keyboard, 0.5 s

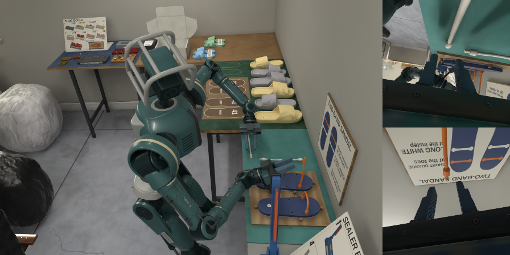R 327 909 928, 91 -42 0, 9 19 98, 36. L 210 1040 1197, -7 58 -81, 99 -3 -11, 30. Base. Camera 1088, -5 60 80, 100 9 0

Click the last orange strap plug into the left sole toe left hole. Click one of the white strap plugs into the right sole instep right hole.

R> d9 f1 s1 i9 e1 l1 L> f2 w1 k1 q1 j1
